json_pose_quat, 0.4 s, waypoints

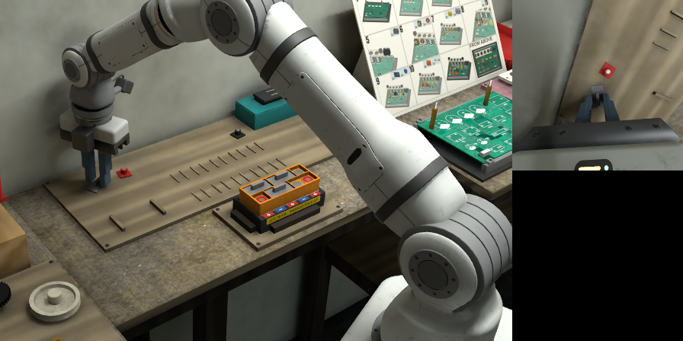R 719 -95 20, 0 0 -100, -99 -11 0, 20. Camera -92 792 848, 40 -72 -56, -86 -51 5
{"arm": {"position": [0.719, -0.095, 0.020], "rotation": [0.000, 0.745, -0.667, 0.000], "gripper": 0.020}}

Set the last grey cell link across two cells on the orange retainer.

{"arm": {"position": [0.718, -0.095, 0.020], "rotation": [-0.004, 0.745, -0.667, 0.004], "gripper": 0.000}}
